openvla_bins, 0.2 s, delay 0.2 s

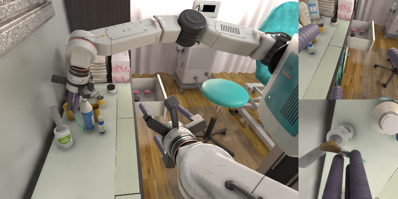R -287 34 662, -34 80 50, 29 -42 86, 13. L 30 54 512, -26 -29 92, 90 -43 11, 116. Camera 814, 6 -80 -60

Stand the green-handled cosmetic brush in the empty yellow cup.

112 112 137 143 103 127 17 128 128 128 128 128 128 255
